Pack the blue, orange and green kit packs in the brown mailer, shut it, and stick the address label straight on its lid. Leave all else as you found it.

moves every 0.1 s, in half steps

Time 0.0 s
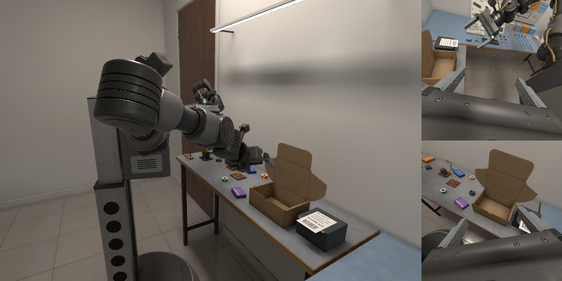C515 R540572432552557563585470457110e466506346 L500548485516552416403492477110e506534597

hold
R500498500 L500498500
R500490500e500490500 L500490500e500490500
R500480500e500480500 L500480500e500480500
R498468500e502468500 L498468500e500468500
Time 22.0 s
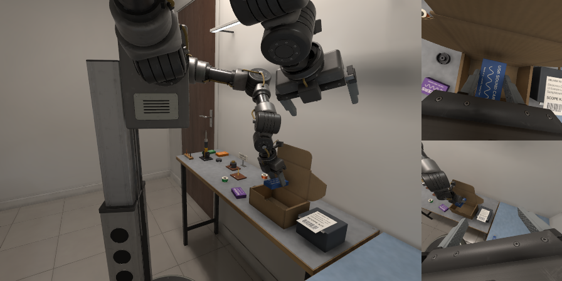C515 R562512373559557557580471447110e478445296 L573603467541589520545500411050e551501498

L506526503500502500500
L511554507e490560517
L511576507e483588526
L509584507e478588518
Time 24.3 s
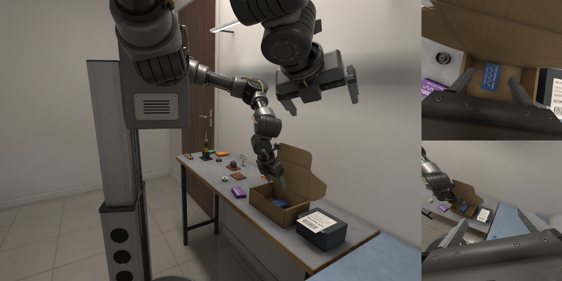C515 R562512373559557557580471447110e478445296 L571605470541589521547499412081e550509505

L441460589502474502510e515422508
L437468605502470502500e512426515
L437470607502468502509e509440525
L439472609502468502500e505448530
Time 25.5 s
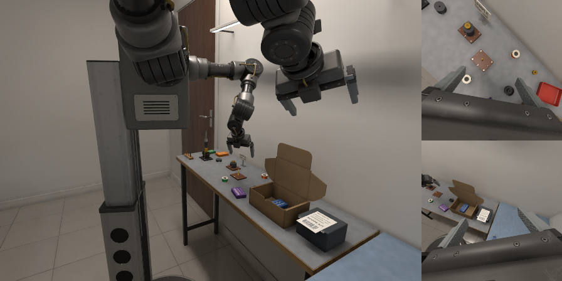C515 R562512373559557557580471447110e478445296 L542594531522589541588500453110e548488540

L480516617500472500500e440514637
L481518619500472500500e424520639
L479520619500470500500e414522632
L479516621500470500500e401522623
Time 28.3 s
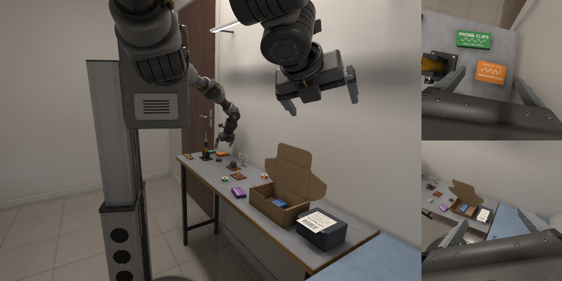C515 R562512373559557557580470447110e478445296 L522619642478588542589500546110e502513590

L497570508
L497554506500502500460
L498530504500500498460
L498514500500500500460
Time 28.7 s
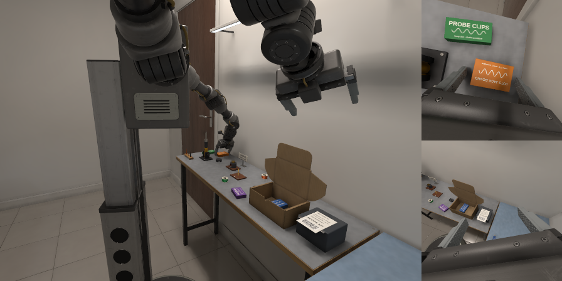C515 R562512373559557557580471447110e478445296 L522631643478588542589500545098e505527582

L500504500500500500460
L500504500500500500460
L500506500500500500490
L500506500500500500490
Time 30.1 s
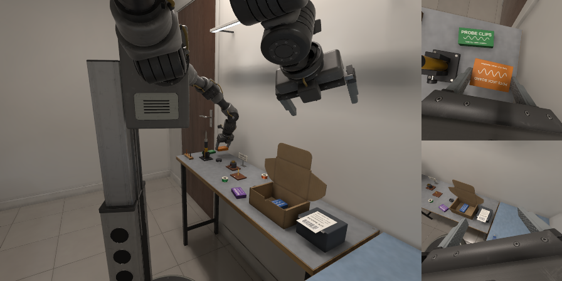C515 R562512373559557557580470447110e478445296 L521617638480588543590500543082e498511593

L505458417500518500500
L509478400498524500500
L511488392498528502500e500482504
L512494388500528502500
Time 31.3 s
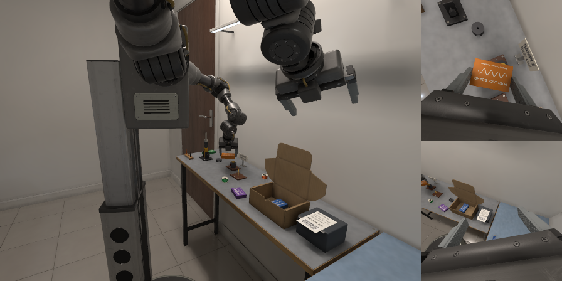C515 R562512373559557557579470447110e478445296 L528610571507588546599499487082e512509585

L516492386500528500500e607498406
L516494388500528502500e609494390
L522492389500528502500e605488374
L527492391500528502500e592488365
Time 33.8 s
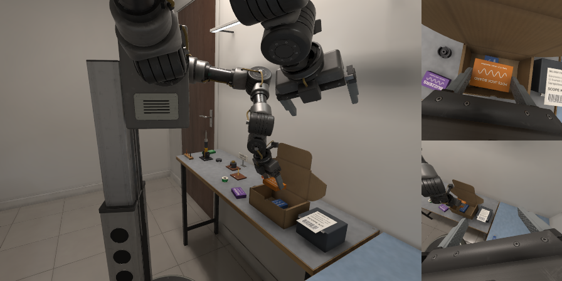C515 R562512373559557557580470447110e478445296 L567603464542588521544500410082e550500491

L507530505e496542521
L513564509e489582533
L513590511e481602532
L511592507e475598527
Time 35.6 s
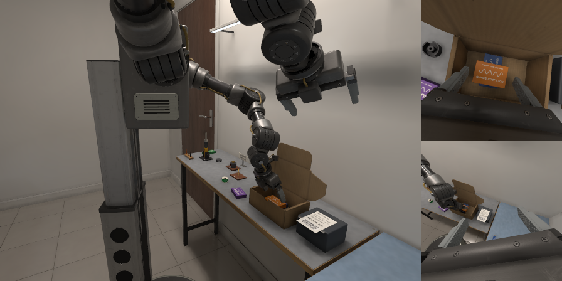C515 R562512373559557557580471447110e478445296 L569615465542588520544500410098e546519500

L473418527e528408499
L462444562502498500490e524414514
L456466593e518434540
L455476607500496502494e513442549
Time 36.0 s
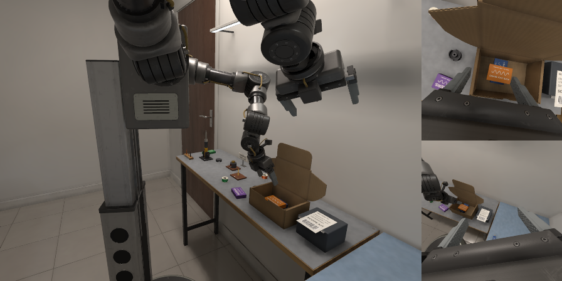C515 R562512372559557557580471447110e478445296 L562602475543588521544499410088e551503504

L454482614e508456559
L454482612500496502495
L454482612
L455482609502498500495
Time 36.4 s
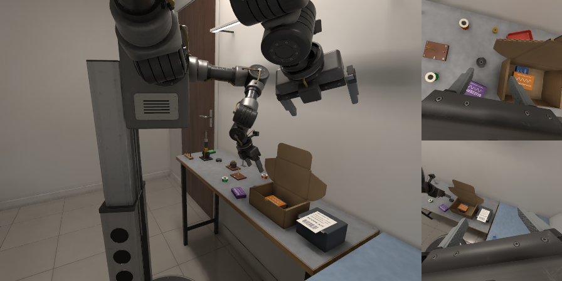C515 R562512373559557557580471447110e478445296 L554599495542588521546499411077e552496518

L458482611502498500500
L460484611e486484596
L464484612500496502500
L466486612
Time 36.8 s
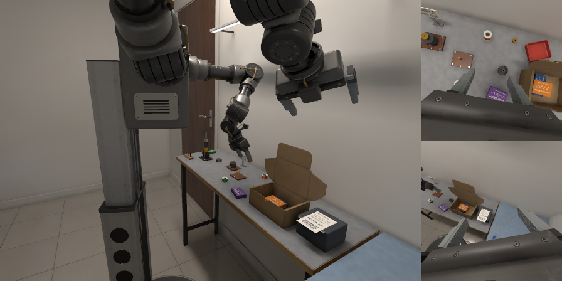C515 R562512373559557557580471447110e478445296 L545595520542588522547500412072e549493538

L468486616500496500500e422498675
L470486616e384502695
L470486618500498500500
L470486616500498500500
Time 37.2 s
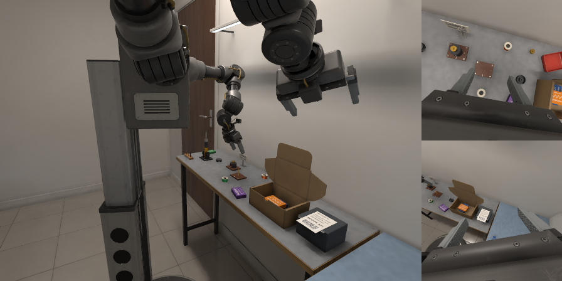C515 R562512373559557557580471447110e478445296 L538592543541588523549500413072e527492576

L470486614
L470484612500498498500e274504629
L472484612500498498500e280510588
L472484614
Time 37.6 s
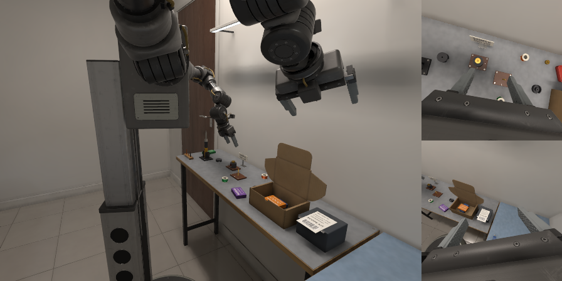C515 R562512373559557557580471447110e478445296 L533590564541588524550500414072e484493602

L472486616500498500500
L472486614
L472486614
L472486614500498500500
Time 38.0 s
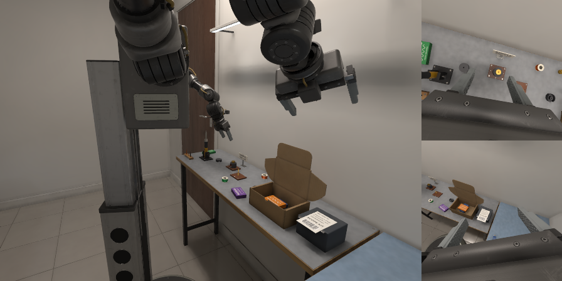C515 R562512373559557557580470447110e478445296 L527587587540588524552500414072e454490605

L472486614
L472486614
L470486614500498498500
L468490610500496500500e453500491
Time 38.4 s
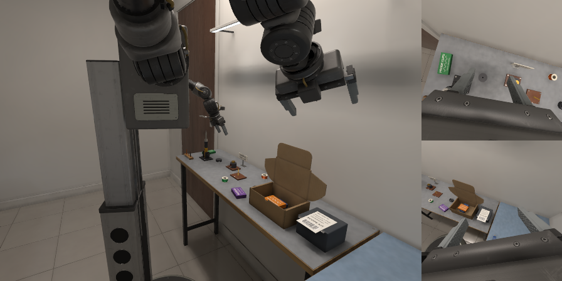C515 R562512373559557557580470447110e478445296 L520584614540588524553500415072e439489604

L461492609
L457494607
L447498604502498500500
L442504601502496500500
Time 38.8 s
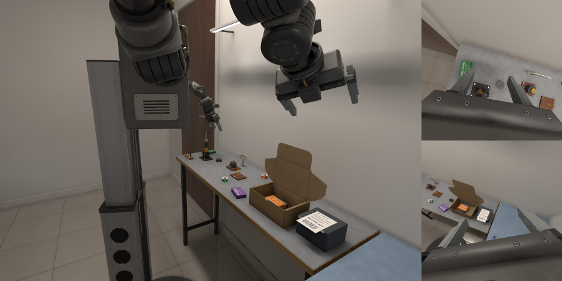C515 R562512373559557557580470447110e478445296 L511582636539588525554500416072e433488602

L440512593e487504495
L442520583
L449536564500496498500
L458556543
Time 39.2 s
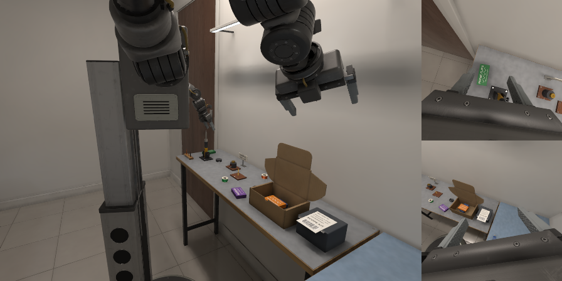C515 R562512373559557557580470447110e478445296 L499587652539588526555500417072e432489602

L472578519502496500500e552508513
L482594502e580508516
L491590489e588516513
L494576483
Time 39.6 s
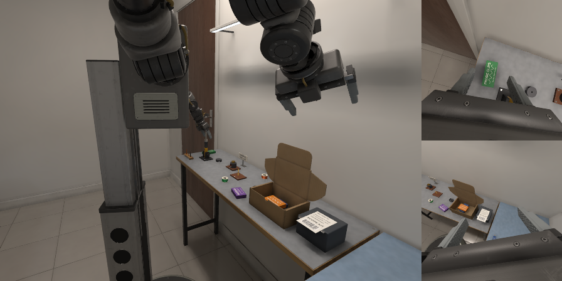C515 R562512373559557557579470447110e478445296 L495604655539588527557500418072e446491605

L497548486500498500500
L497522492
L496508498
hold
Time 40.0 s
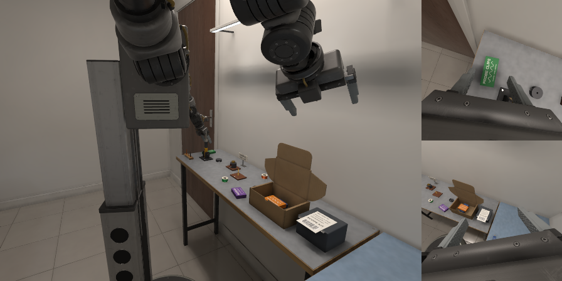C515 R562512373559557557580470447110e478445296 L494610653539588527557500418072e453494605

hold
hold
hold
hold
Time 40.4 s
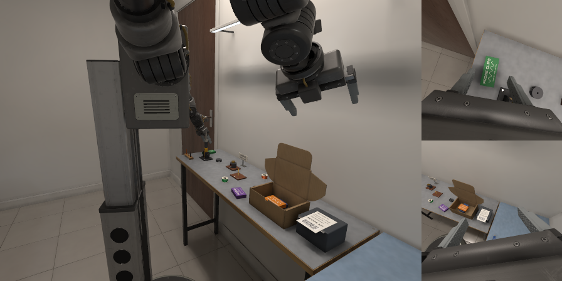C515 R562512373559557557580471447110e478445296 L494611653538588527557500418072e454494605

L500498498
hold
hold
hold
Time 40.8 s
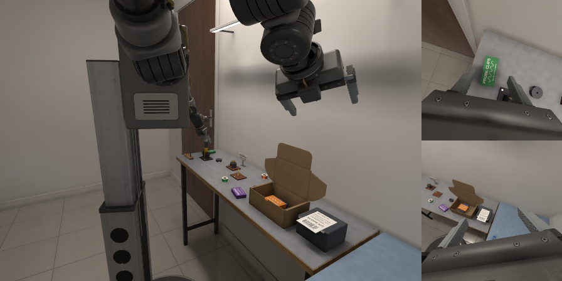C515 R562512373559557557580470447110e478445296 L494610653538588527557500418072e453494605

L502526504
L507554505e558550494
L511576505e561580487
L509580507e544590479
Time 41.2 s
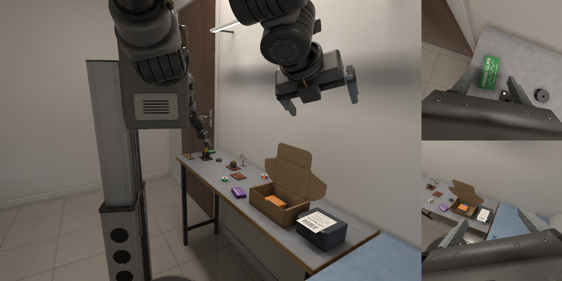C515 R562512373559557557579471447110e478445296 L496619654538588527557500418072e462503604

L509572505e528586477
L504554504500500500460e512570479
L502530502502500500460
L500512502502500500460
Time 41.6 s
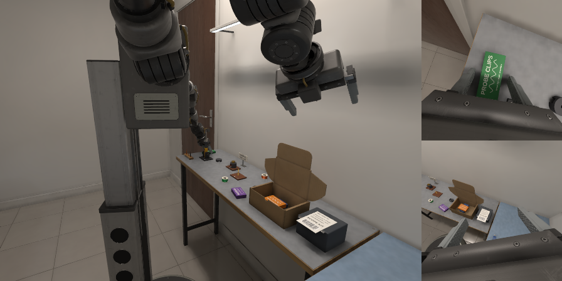C515 R562512373559557557580470447110e478445296 L497631654538588527557500418070e466518600

L500504500500500500460
L500504500500500500460
L500502500500500500490
L500502500500500500490
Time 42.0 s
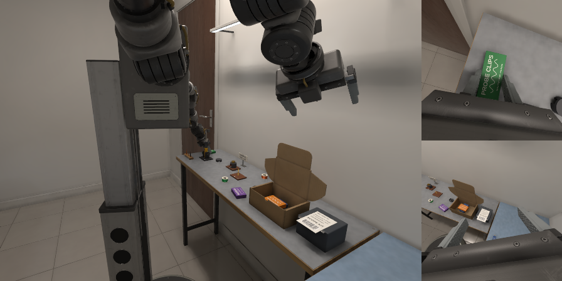C515 R562512373559557557580471447110e478445296 L497632654539588527557500418044e466519599

L500502500500500500490
hold
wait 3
L500474504e481468512
L503442510e468430522
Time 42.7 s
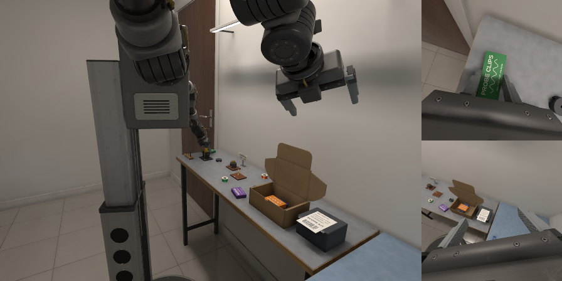C515 R562512373559557557580471447110e478445296 L497630654538588527557500418044e465517600

L501410514
L503400510
L505392512
L513392511
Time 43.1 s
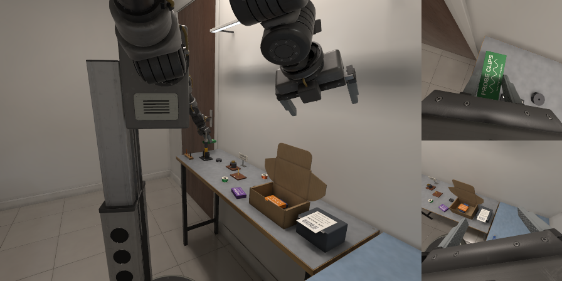C515 R562512373559557557579470447110e478445296 L498608657538588527557500418044e455498605

L525392507
L534396500
L543408485500504500500
L549424467500508500500
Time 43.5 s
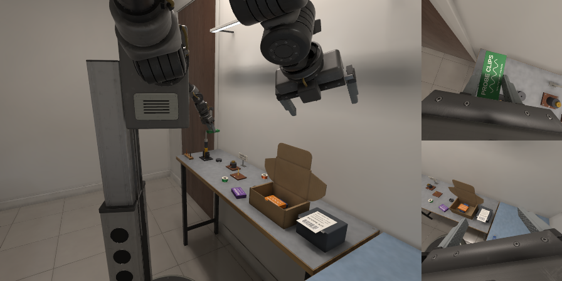C515 R562512373559557557579470447110e478445296 L504590657539588527556500417044e444486605

L556450444500514500500
L562470425498520500500
L561490411498524500500
L556500401500526500500
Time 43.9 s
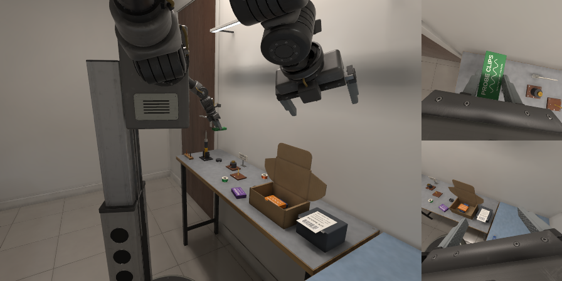C515 R562512373559557557579470447110e478445296 L516583643542588522546500411044e443483604

L549504392500526500500
R502504496500500500468 L542504387500526500500
R516522482504502502500 L534506386498526500500
R535542466506504503460 L530508382498528500500
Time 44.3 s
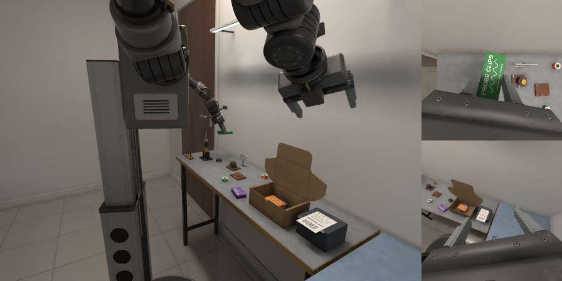C515 R563513372559557557579471446093e479447295 L524584621545588514528501404044e444484605

R547564455511504505460 L526508383500526500500
R555576452511504507460 L523510381500526500500
R552590458513502509466 L521510379498526500500
R545596471511500509500 L521510381498528498500
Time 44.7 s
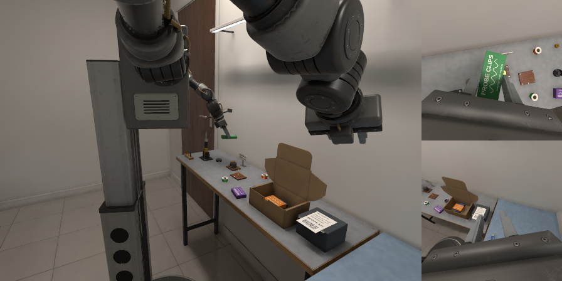C515 R575531362557555561580481443030e485464290 L530586593547588504508500400044e448486605

R539602486511498511500 L519510381500528500500
R536602496509494511500 L520510383500526500500
R531606509509490513500 L519510381498526500500
R528606521509488513500 L519510381498526500500e562534497
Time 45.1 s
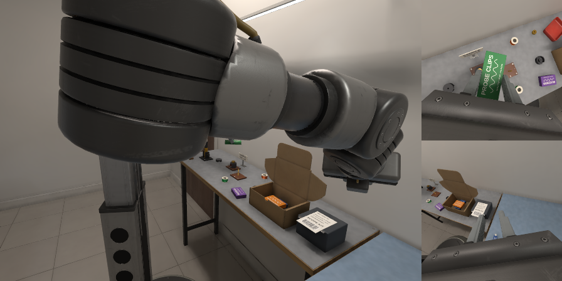C515 R581550362551555567583490445030e490497289 L534588572547588496491500400044e457492605

R526604533509486513500 L521508381500526500500
R523602546507484513500 L524508383500528500500
R520598556505480513500 L517512381498528500500
R517594563505478512500 L520510383498526500500
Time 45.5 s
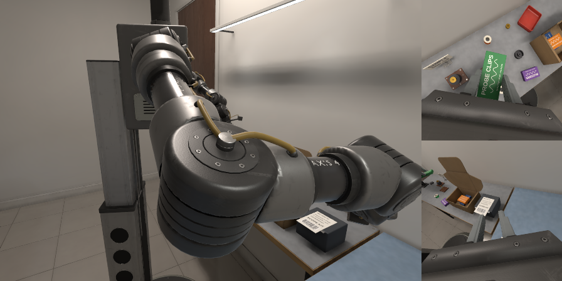C515 R586573372535554576590503457030e501523299 L539590545545588486470500405044e472500603

R515584569503476512500 L518510383500526500500
R514576577503472512500 L519510379500526500500
R515556587501468510500 L521510381500526500500
R514542595499464508500 L528512382500526500500e610538442
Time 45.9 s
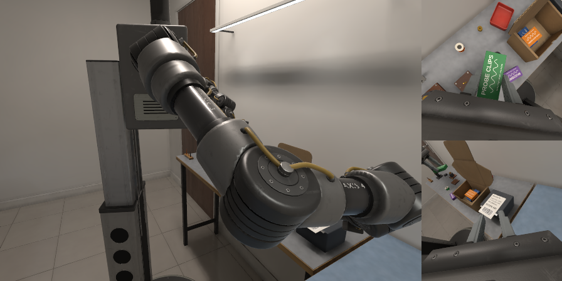C515 R589587388514554583597510477030e518534313 L543592520542588478453500412044e492510596

R514524597497462506500 L532514388500526500500e608532434
R514514595496462504500 L534516390500526500500e603530427
R518506591492462501500e607464597 L539518391500528500500
R521504586490462499500e605442601 L543518393500526500500
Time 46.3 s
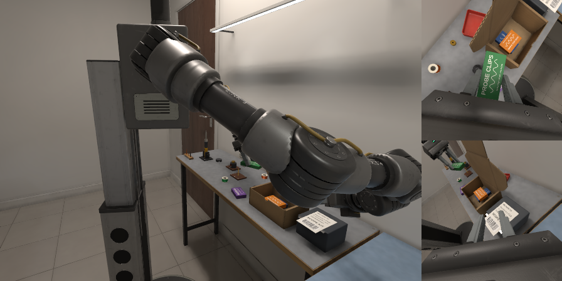C515 R592590408490557582599512504030e540531333 L551596498536588471437500422044e513517581

R529500579487464495500e600430610 L547520394500526500500
R534502575487466491500e592430623 L549522396500526500500
R542500570486466485500e577430637 L551522396500526500500
R547500565484468482500e560438646 L549520398498526500500
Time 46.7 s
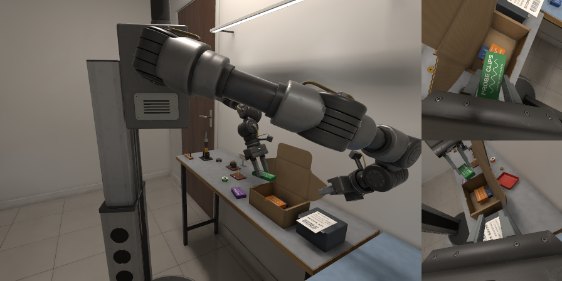C515 R600590423475565572596506527030e558517358 L561601476530589464424500435044e529521563

R544498556486474481500e538454629 L541516411498522500500
R535498543488482485500e520472596 L531512432500516498500
R519500524491488491500e508484555 L518506460500510498500
R509500511e502492522 L508502479
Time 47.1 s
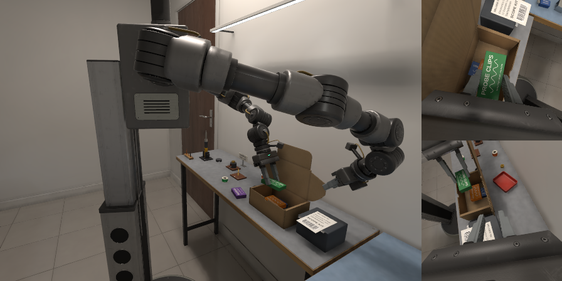C515 R606590431473572564592500539030e564510379 L567603464526588461417500444044e536523550

L503500494500502500500
R500502500500500500500
hold
hold
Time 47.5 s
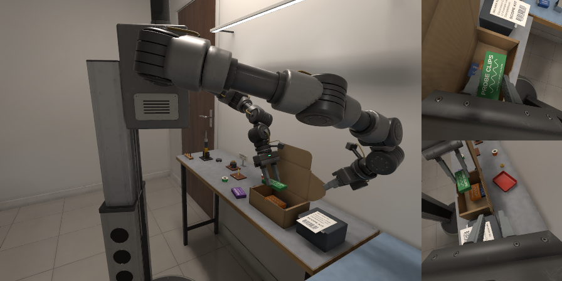C515 R607590431473572564592500539030e564510379 L567603463526588461417500444044e536523549

R498500500
hold
hold
L506526503
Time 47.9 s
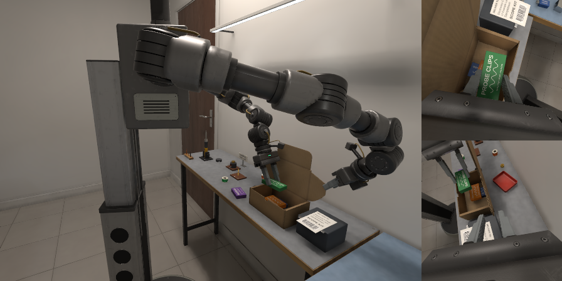C515 R606590431473572564592500539030e564510379 L567603464526588461417500444044e536523549

L513552507
L513572509
L509574507
L504562504
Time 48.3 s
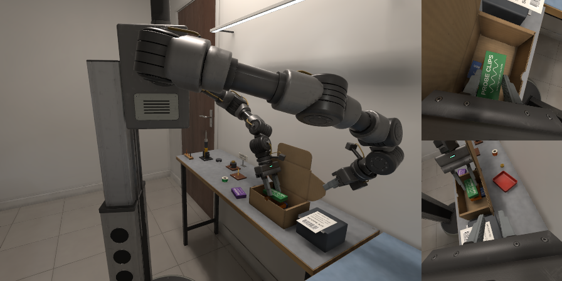C515 R607590431473572564592500539030e564510379 L570616465526588461417499444044e534530547

L502542502500500498516
L500522500
L498510500
hold
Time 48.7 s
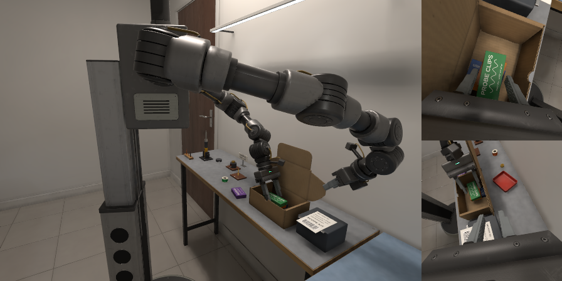C515 R606590431473572564592500539030e564510379 L570622465526588461417500444060e532534546

hold
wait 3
L491472507
L480444516
L468424522
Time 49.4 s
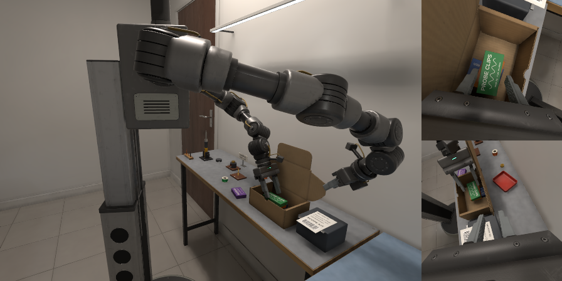C515 R607590431473572564592500539030e564510379 L569618466526588461417500444060e532531549

L458418525502500502492
L462416536502502502500
L473418551504504504482
L481424564507506505500
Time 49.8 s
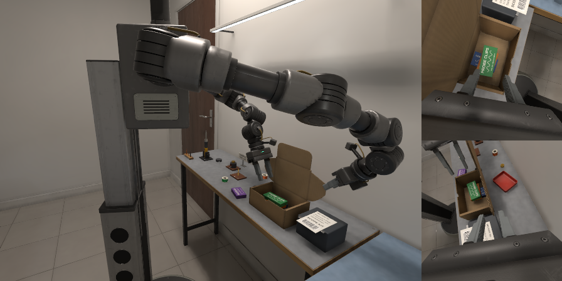C515 R606590431473572564592500539030e564510379 L561600474525589462416500445044e532521559

L486426574509506505490
L490430575509506505500e489424551
L496436575509506505496
L514454571509506507500
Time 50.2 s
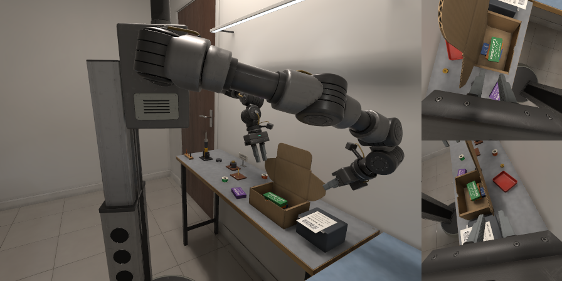C515 R606590431473572564592500539030e564509379 L559586488521592466414501449029e529506570

L531474567507506507500
L544494554507504505500
L547508541504504504500
L533510525504502502500
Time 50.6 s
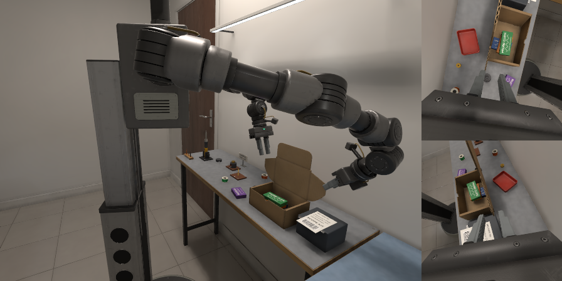C515 R606590431473572564592500539030e564510379 L565583499517593469413500451029e528501573

L517506512
hold
hold
hold
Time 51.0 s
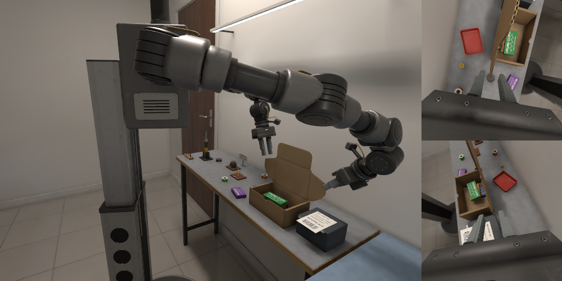C515 R606590431473572564592500539030e564510379 L568584501517594470412500452029e528501573

hold
R497510510500492500500 L505522491
R492520519500486500500e496514541 L506544485
R487530530500484500500e494520539 L508552485
